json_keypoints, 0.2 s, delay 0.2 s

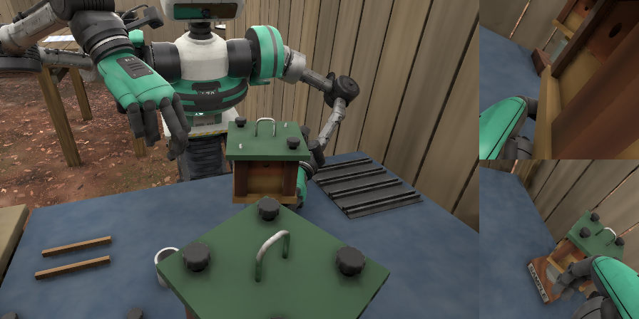R 576 -163 300, 0 1 -100, 81 58 1, 44, tips 15 17 124, 23 76 125, 7 77 125, -10 40 66, -22 39 60. L 475 63 58, 0 -95 -30, -100 0 -1, 78, tips 15 2 124, 23 -91 125, 5 -91 126, -10 -43 56, -22 -42 51. Base. Camera 994 -168 513, -82 26 -51, 30 95 0
{"right": {"points": [576.2, -163.8, 420.4, 550.1, -181.4, 300.2, 602.3, -144.1, 300.6], "thumb": [15.0, 17.2, 124.1], "index": [23.4, 76.0, 125.0], "middle": [6.7, 76.6, 125.1], "ring": [-9.7, 39.8, 66.4], "little": [-21.5, 39.0, 59.8]}, "left": {"points": [474.6, 177.1, 93.7, 425.7, 62.7, 57.3, 523.8, 62.6, 57.9], "thumb": [15.0, 2.2, 124.4], "index": [23.4, -90.8, 125.4], "middle": [5.3, -90.9, 125.8], "ring": [-9.9, -42.8, 55.6], "little": [-21.7, -41.9, 50.7]}, "base": [0.0, 0.0, 0.000]}

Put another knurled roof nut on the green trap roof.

{"right": {"points": [609.1, -200.0, 336.9, 583.9, -218.5, 216.7, 635.2, -179.9, 217.2], "thumb": [15.1, 17.1, 124.1], "index": [23.4, 76.1, 124.9], "middle": [6.7, 76.7, 125.1], "ring": [-9.7, 39.7, 66.4], "little": [-21.4, 39.1, 59.8]}, "left": {"points": [474.1, 177.3, 93.6, 432.5, 62.8, 57.4, 516.0, 62.8, 57.7], "thumb": [18.5, -33.9, 123.2], "index": [22.7, -71.8, 125.3], "middle": [5.0, -73.0, 123.8], "ring": [-10.1, -42.6, 55.7], "little": [-21.2, -41.5, 51.0]}}
